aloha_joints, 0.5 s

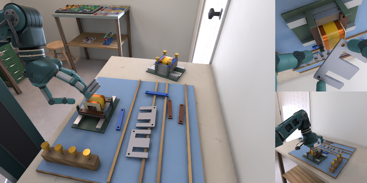R joints -14 -15 124 -22 -107 -32, 375 31 125, 58 13 -80, 54 68 50, 74, tips 0 -23 147, 48 28 152, -49 28 153. Torso joints 796. Base. Camera 665 -288 455, -21 74 -64, 97 25 -3
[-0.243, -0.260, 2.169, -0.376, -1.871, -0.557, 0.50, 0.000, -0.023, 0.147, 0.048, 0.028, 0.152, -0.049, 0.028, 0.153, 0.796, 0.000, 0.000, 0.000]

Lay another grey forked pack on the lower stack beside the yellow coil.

[-0.004, -0.059, 1.900, -0.596, -1.726, -1.566, 0.40, 0.000, -0.023, 0.147, 0.014, 0.009, 0.144, -0.015, 0.009, 0.144, 0.797, 0.000, 0.000, 0.000]
